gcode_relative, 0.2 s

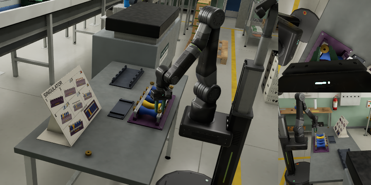R 297 154 109, -1 0 -100, 80 60 0, 29. Base. Camera 86 1586 916, 21 -87 -44, -96 -27 9

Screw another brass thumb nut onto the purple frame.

G91 G1 X-0.4 Y-0.5 Z-11.6 A-0.2 B-0.1 C-0.1 S0.0
